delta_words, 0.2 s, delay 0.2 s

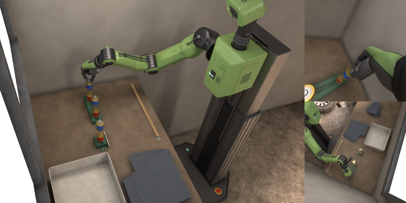R -205 1126 1175, -1 100 1, -88 -1 47, 4, tips 12 33 125, 19 59 126, 7 45 70, -10 42 62. Base. Camera 2109, 8 73 68, 99 -11 0

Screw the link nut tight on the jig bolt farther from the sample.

R right 0 open 4t505495500i496505500m500500500r500500499
